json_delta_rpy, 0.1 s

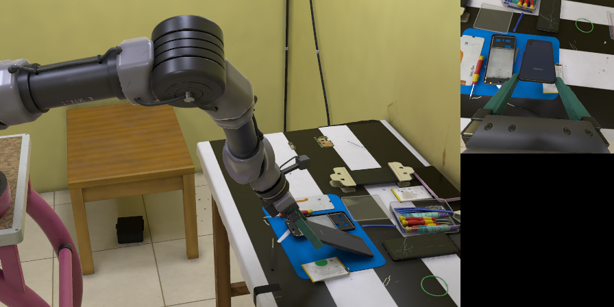R 896 -34 73, 56 0 -83, 2 -100 1, 78. Camera 484 -1167 917, 18 86 -48, 98 -22 -2

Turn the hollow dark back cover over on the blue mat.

{"arm": {"position": {"x": -2.6, "y": -0.9, "z": -8.9}, "rotation": {"roll": -0.3, "pitch": 3.9, "yaw": 0.0}, "grip": 0.92}}
